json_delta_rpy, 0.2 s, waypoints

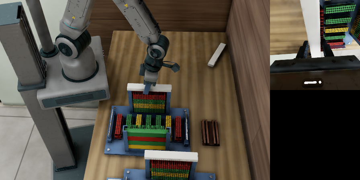R 323 -180 971, -19 5 -98, -25 -97 0, 38. Base. Camera 166 -1020 1928, 8 65 -75, 98 -18 -4

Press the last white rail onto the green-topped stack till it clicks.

{"arm": {"position": {"x": -0.3, "y": 0.2, "z": 0.2}}, "base": {"forward": 0.1, "left": 0.0, "turn_left": 0.0}}
